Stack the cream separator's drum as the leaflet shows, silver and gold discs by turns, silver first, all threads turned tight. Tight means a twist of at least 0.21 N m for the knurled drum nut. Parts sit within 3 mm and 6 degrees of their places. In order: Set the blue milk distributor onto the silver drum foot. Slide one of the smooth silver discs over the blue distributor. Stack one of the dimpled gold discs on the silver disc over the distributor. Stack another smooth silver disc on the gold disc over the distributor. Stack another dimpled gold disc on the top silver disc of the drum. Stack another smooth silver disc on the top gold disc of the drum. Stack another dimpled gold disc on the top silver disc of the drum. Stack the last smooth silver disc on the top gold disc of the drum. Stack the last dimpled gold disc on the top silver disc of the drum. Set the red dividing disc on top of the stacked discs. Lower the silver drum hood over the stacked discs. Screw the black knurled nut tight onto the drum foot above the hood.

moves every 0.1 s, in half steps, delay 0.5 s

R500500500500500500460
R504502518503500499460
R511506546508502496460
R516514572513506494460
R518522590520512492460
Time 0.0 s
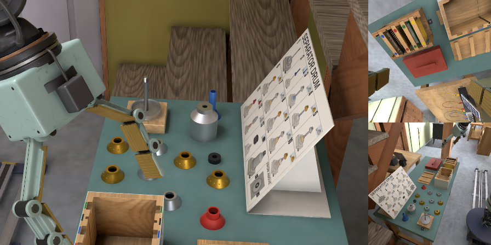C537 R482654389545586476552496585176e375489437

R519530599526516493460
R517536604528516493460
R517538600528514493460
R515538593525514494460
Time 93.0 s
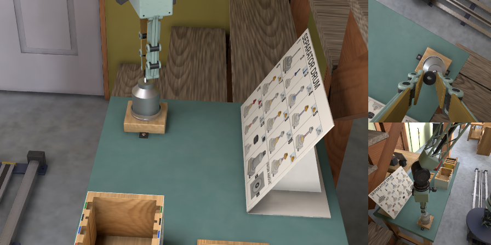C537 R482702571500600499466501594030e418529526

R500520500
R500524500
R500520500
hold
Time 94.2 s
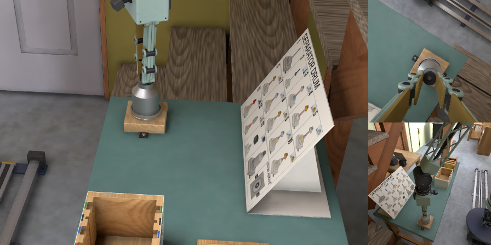C537 R480707572500600500463500593030e419532529

R500504500500582500500
R500504500500580500500
R500504500500580500500
R500504500500582500500
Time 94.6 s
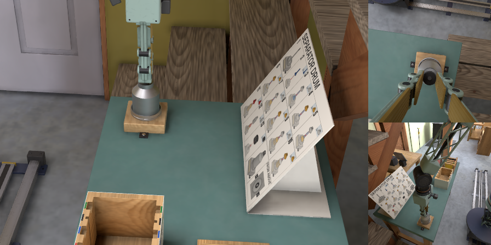C537 R480707573500600500511500599030e419532529

R500504500500582500500
R500504500500582500500
R500504500500582500500
R498504499500582500500
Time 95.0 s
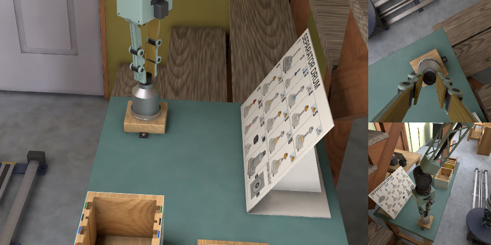C537 R480707573500600500566500575030e419532529

R498504499500580500500
R498504499500580500500
R498504499502582501500
R498504499502582501500
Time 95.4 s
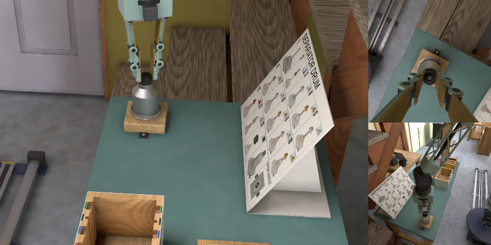C537 R480707573500600500597500522030e418532529

R498504499500582500500
R498504499499580502500
R498504499499580502500
R498504499499582502500
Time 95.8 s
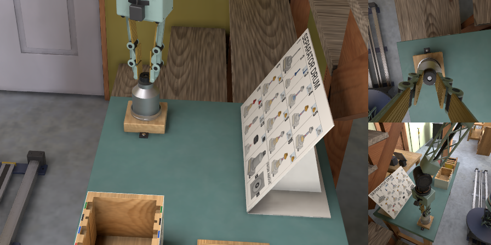C537 R480707573501600500593499462030e418532529

R498504499500582500500
R498504499502582501500
R497504501500580500500
R497504501499580502500
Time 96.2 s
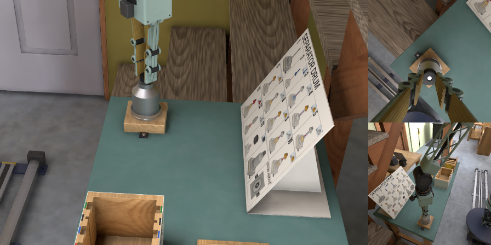C537 R480707573501600500554500416030e419532529

R497504501501582503500
R498502499502582501500
R498502499500582500500
R497502501500582500500
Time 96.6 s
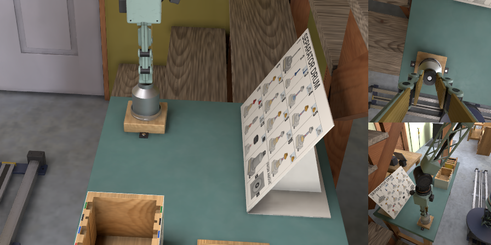C537 R480707573501600500495500400030e419532529

R497502501502580501500
R497502501502580501500
R497502501500582500500
R497502501500582500500
